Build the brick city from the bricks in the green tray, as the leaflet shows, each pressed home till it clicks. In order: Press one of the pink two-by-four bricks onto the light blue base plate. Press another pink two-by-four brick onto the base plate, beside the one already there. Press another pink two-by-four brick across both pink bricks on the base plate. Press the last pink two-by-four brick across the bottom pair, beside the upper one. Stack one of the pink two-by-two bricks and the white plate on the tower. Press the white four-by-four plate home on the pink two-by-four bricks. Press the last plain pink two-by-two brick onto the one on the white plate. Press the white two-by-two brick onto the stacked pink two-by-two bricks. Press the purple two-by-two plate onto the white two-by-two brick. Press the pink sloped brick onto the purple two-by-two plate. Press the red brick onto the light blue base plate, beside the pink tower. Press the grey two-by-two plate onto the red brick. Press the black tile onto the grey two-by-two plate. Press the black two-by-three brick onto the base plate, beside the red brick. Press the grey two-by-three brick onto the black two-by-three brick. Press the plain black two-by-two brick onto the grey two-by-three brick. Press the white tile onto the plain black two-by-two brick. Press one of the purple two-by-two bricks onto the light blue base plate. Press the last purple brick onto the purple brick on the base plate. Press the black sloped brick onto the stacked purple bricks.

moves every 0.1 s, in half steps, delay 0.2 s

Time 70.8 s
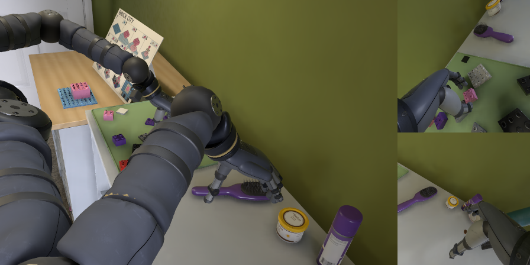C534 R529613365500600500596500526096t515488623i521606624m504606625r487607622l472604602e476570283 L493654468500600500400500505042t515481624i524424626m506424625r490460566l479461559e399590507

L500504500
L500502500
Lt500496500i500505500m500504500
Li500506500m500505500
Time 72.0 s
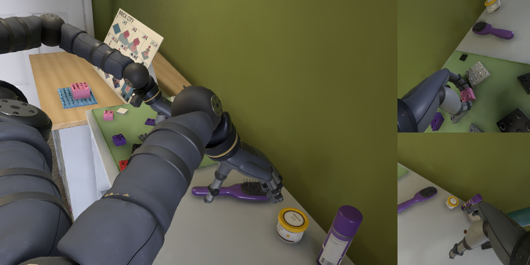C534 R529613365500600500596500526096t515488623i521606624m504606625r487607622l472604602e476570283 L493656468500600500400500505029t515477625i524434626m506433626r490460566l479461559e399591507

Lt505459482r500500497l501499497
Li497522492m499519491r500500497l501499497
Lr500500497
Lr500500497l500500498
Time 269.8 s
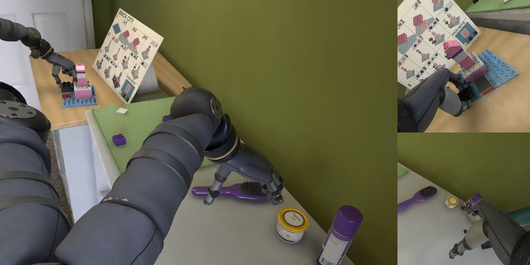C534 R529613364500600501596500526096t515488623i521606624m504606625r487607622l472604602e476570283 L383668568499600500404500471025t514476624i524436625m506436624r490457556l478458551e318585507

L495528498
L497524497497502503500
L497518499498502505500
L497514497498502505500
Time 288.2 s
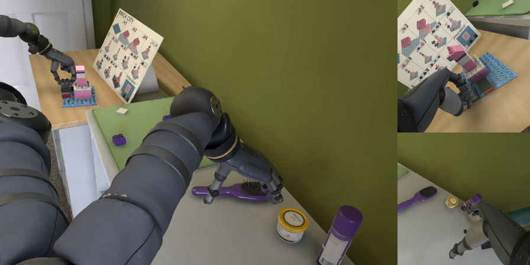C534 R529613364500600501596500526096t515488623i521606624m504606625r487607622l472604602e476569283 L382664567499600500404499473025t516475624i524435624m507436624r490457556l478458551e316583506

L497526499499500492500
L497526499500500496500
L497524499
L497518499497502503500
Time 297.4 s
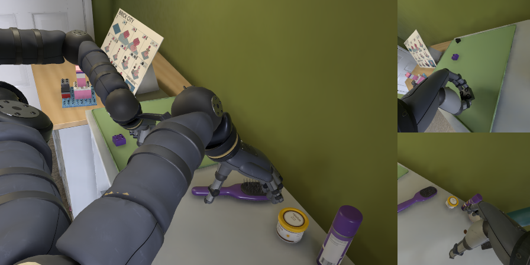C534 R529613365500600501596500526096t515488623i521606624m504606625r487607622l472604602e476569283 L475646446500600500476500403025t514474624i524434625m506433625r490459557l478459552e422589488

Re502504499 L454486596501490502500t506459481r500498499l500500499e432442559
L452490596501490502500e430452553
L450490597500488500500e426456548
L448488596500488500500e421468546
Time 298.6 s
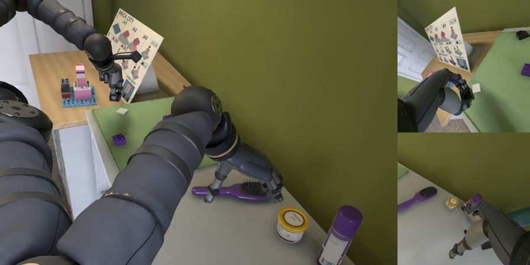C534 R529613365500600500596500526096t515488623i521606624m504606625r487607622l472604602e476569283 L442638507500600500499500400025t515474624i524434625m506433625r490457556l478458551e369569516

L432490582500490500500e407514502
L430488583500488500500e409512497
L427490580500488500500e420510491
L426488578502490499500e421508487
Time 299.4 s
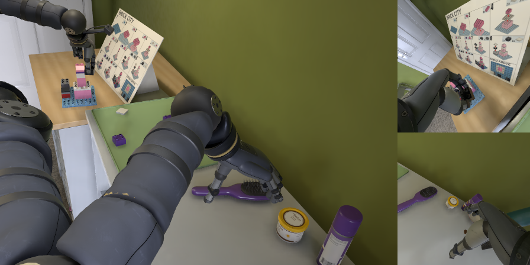C534 R529613365500600500596500526096t515488623i521606624m504606625r487607622l472604602e476570283 L414634540500600500514500401025t515474624i524434625m506433625r490457556l478458551e337572514

L419492570500488500500
L419496568502490499500
L420508566503490501500
L431536555501492502500
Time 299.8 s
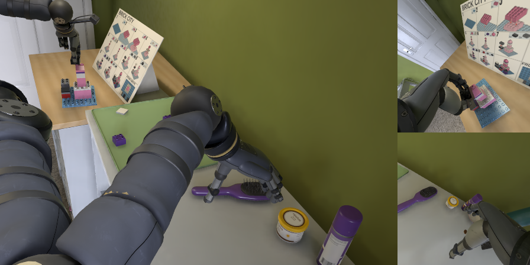C534 R529613365500600500596500526096t515488623i521606624m504606625r487607622l472604602e476569283 L397632557500600499522499402025t515474624i524434625m506433625r490457556l478458551e324575510

L447562541500494500500
L472580521502496499500
L492584507
L502572499e515504507
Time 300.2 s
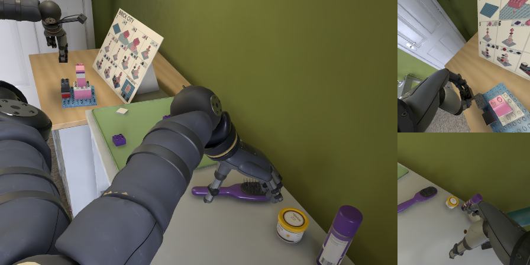C534 R529613365500600500596500526096t515488623i521606624m504606625r487607622l472604602e476569283 L382639569500600499527500404025t515474624i524434625m506433625r490457556l478458551e317578507

L501552497
L499526498
L500510500
hold
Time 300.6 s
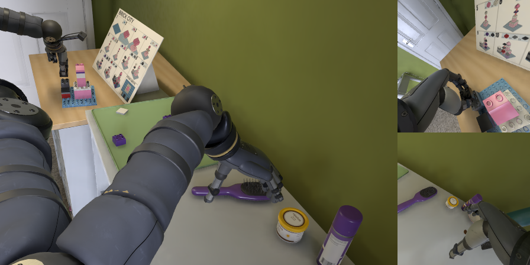C534 R529613365500600500596500526096t515488623i521606624m504606625r487607622l472604602e476569283 L381654569500600500528500404025t515474624i524434625m506433625r490457556l478458551e320580508

hold
L500504500497494499500
L501510497497490499500
L501512497
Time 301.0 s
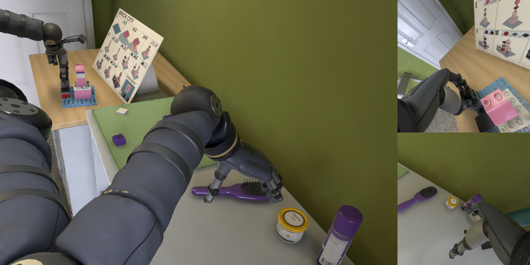C534 R529613365500600500596500526096t515488623i521606624m504606625r487607622l472604602e476569283 L381656569500600500528500404025t515474624i524434625m506433625r490457556l478458551e321580509

L501508497
L502504499500498500500
L503502501500496500500
L500500504500498500500
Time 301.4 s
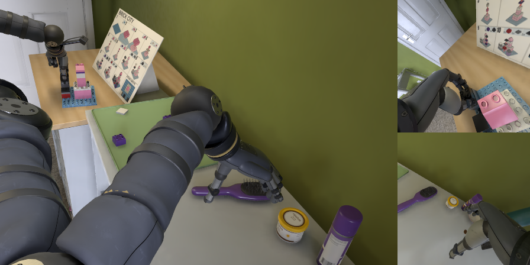C534 R529613365500600500596500526096t515488623i521606624m504606625r487607622l472604602e476569283 L381658569500600499532499405025t515474624i524434625m506433625r490457556l478458551e322581509

L497500503500504500500
L496500500500506500500t507459481i496523492m499518493
L497500497500506500500
L500498496500502500500
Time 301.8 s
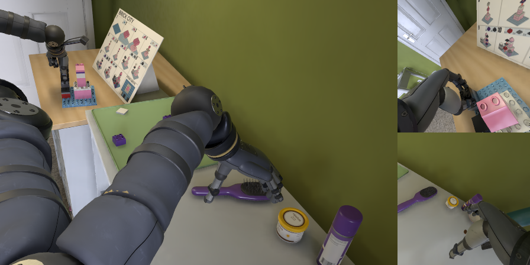C534 R529613365500600500596500526096t515488623i521606624m504606625r487607622l472604602e476569283 L381658570500600499532499405025t515474624i524434625m506433625r490457556l478458551e322581509

L503500497500496500500
L504500500
L503502501500496500500
L501504502
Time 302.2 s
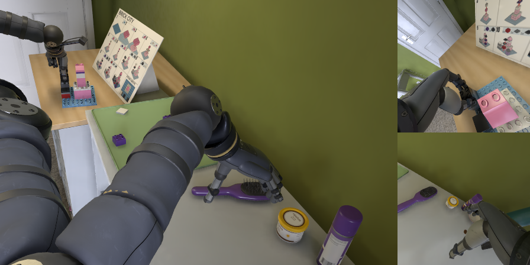C534 R529613365500600500596500526096t515488623i521606624m504606625r487607622l472604602e476569283 L381658569500600499532499405025t517473624i522433626m506433625r490457556l478458551e322581509

L498506501500502500500
L498512501t503460481i498524490
L498516501
L498520501
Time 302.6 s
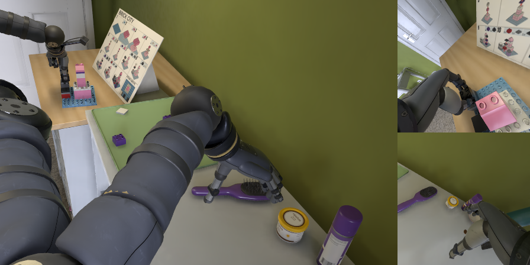C534 R529613365500600501596500526096t515488623i521606624m504606625r487607622l472604602e476569283 L381658569501600500532500405025t517473624i522433626m506434625r490457556l478458551e322581509

L498524501
hold
Li499522492m500519491
L498518501
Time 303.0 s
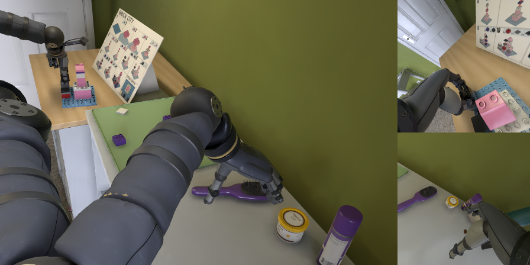C534 R529613365500600501596500526096t515488623i521606624m504606625r487607622l472604602e476568283 L381658569501600501532500405025t516473624i521433625m506434625r490457556l478458551e322581510

L497514499
L498512501
hold
hold
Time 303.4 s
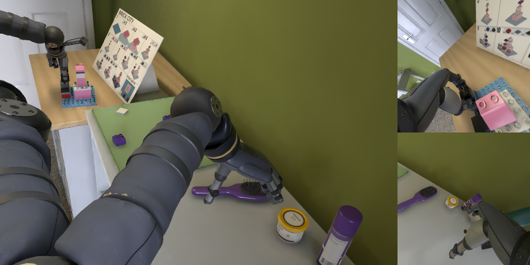C534 R529613365500600501596500526096t515488623i521606624m504606625r487607622l472604602e476569283 L381658569501600500532500405025t516473624i522433625m507434625r490457556l478458551e322581509

L497506499
L497498499
L498494501
L500490500
hold
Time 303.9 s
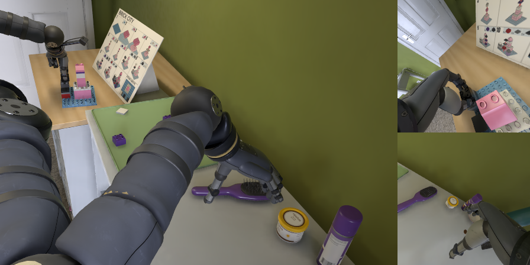C534 R529613365500600500596500526096t515488623i521606624m504606625r487607622l472604602e476569283 L381658569500600500532499405025t516474624i523433625m507434625r490457556l478458551e322581509

hold
hold
hold
L497502499
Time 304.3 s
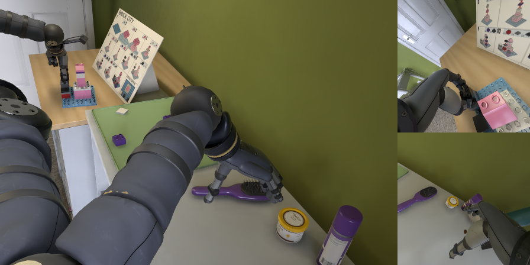C534 R529613365500600500596500526096t515488623i521606624m504606625r487607622l472604602e476569283 L381657569500600499532499405025t516474624i523433625m507434625r490457556l478458551e321581509

L497504497
L497506497501500497500
L498506501
L498504501500498500500
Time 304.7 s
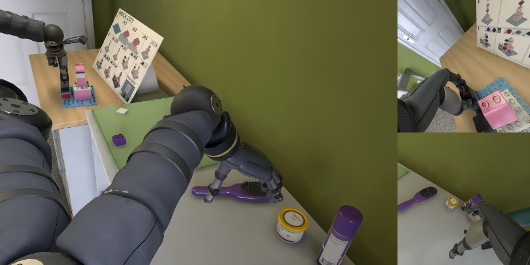C534 R529613365500600500596500526096t515488623i521606624m504606625r487607622l472604602e476569283 L381657569500600499532499405025t516474624i523433625m507434625r490457556l478458551e321581509

L497502499500496500500
L499500498500498500500
L500500496500504500500
L503502497500506500500
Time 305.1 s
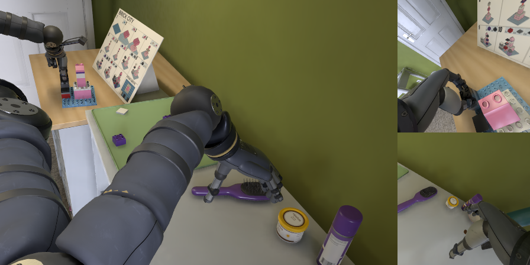C534 R529613365500600500596500526096t515488623i521606624m504606625r487607622l472604602e476569283 L380658569501600500534500406025t516474624i523433625m507434625r490457556l478458551e321581509

L503502501500506500500
L501502504500502500500
L500502504500496500500
L497502503498492501500
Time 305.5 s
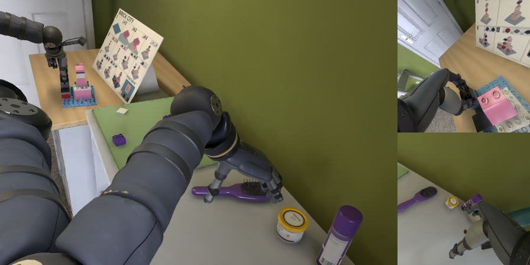C534 R529613365500600500596500526096t515488623i521606624m504606625r487607622l472604602e476569283 L381658569501600500530500405025t516474624i523434625m507434625r490457556l478458551e320581509

L496502501498494501500
L497502499500500500500t505459481
L499502496500504500500
L500502496500506500500
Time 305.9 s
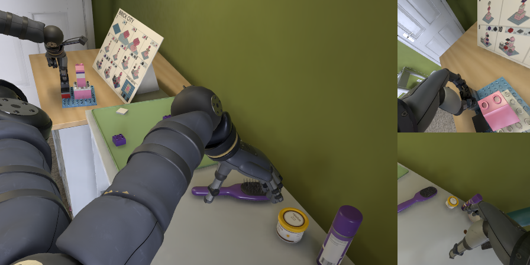C534 R529613365500600500596500526096t515488623i521606624m504606625r487607622l472604602e476569283 L380658569501600499534499406025t516474624i523434625m507434625r490457556l478458551e321581509

L502502499
L503504501
L501508502500498500500
L500512500
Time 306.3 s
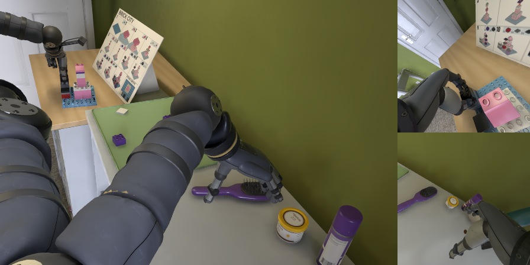C534 R529613365500600500596500526096t515488623i521606624m504606625r487607622l472604602e476569283 L380658569501600500531499405025t517474624i523433625m507434625r490457556l478458551e320581509

Re498500501 L500518500e508496505
Re500506500 L500524500
L500528500
hold
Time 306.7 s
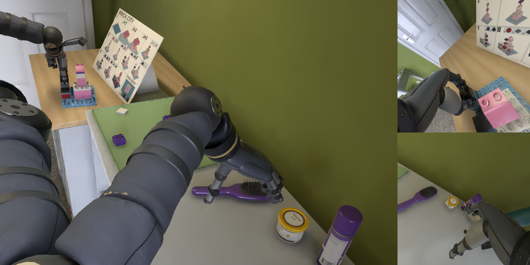C534 R529613365500600501596500526096t515488623i521606624m504606625r487607622l472604602e476568283 L380658569501600501532500405025t516474624i523434625m507434624r490457556l478458551e321581509

Lt504460481m499519492
L498514501
L500508500
L501508502
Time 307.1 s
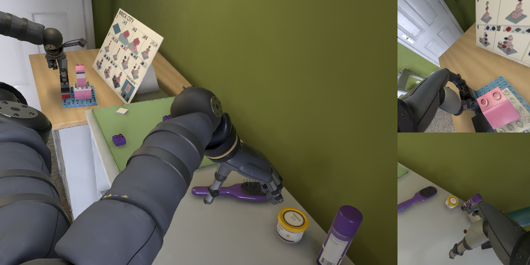C534 R529613365500600501596500526096t515488623i521606624m504606625r487607622l472604602e476569283 L380659569501600501532500405025t516474624i523434625m507434624r490457556l478458551e322581509

hold
hold
L500504500
L500500500t503468488i499516495m498514494
